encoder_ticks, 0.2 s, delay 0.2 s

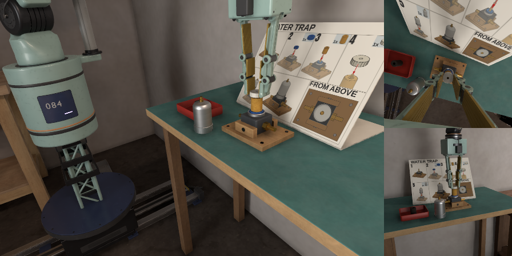R joints -30 48 85 0 47 112, 801 441 140, 0 0 -100, 99 14 0, 32. Torso joints 162. Camera 1244 -16 330, -78 45 -43, 53 84 -9
1708,2599,3015,2047,2579,3321,32,162

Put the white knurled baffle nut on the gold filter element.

1708,2600,3016,2047,2577,3754,23,162
